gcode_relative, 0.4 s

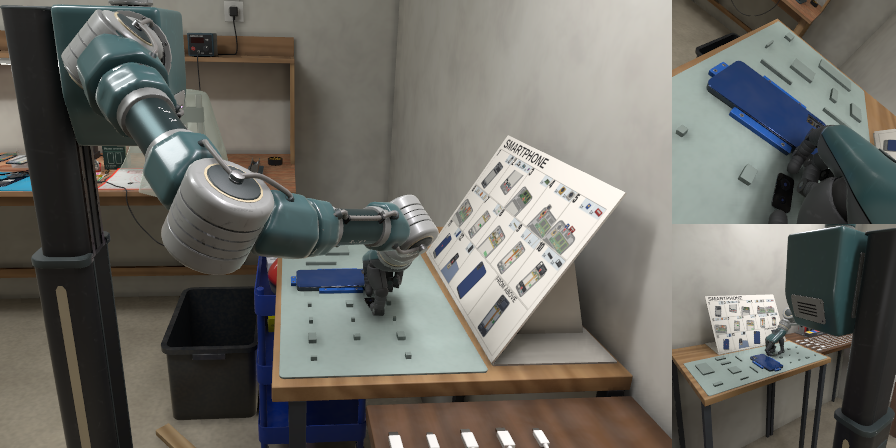R 453 -129 850, -5 4 -100, -3 100 4, 23, tips 16 20 106, 17 73 108, 6 44 74, -10 40 66, -21 39 60. Base. Camera 308 -979 1306, 9 94 -33, 100 -8 2

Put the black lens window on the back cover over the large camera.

G91 G1 X-0.2 Y0.1 Z-1.5 A0.0 B0.0 C0.0 S18.2
M100 (thumb) 1.0 4.2 -0.3
M100 (index) 1.0 -4.8 0.2
